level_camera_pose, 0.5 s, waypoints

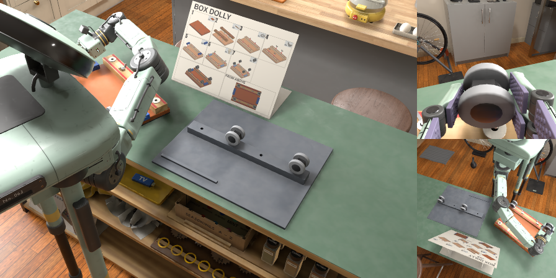R -492 907 1310, -75 34 -56, -60 -2 80, 48. Base. Camera 1894, 2 69 72, 100 -2 0
R377727577425534444440498580048 B500500500

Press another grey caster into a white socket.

R377729577425535444440498580034
